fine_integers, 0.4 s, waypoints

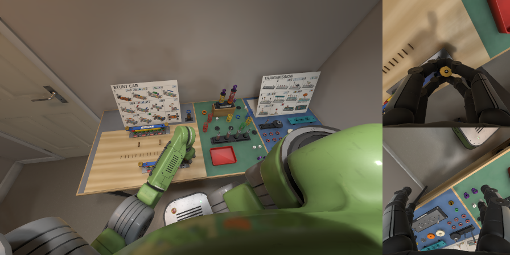R 112 -566 177, 0 0 -100, 68 73 0, 126, tips 18 -74 147, 18 74 147, -18 74 147, -18 -74 147. L 344 -67 96, -1 0 -100, -74 -67 0, 0, tips 19 4 146, 18 -6 146, -18 -4 146, -18 5 146. Base. Camera 99 -23 793, 52 -16 -84, -29 -96 0
11166,-56586,17747,11529,29222,-4,12610,1844,-7384,14667,1842,7365,14673,-1842,7365,14673,-1842,-7366,14673,34439,-6740,9627,28695,-12780,-119,0,1884,396,14562,1842,-552,14558,-1842,-422,14580,-1842,525,14573,0,0,0

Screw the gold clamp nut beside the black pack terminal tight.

11142,-56569,17761,11528,29222,-3,12610,1844,-7381,14668,1842,7362,14674,-1842,7362,14674,-1842,-7362,14674,34420,-6724,9688,28709,-12746,-115,1536,1846,1551,14663,1842,-1609,14667,-1842,-1492,14684,-1842,1513,14676,-1,11,0
